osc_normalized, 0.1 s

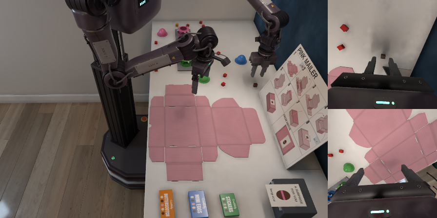R 376 2 983, 0 0 -100, 0 -100 0, 110. L 558 306 874, 0 0 -100, 83 56 0, 36. Base. Camera 630 -743 1698, -33 57 -75, 87 49 -1

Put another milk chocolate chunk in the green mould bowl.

[-0.002, 0.001, 0.001, 0.000, 0.000, 0.000, -1.00, 0.009, -0.001, -0.044, 0.000, 0.000, 0.000, 0.34, 0.000, 0.000, 0.000]
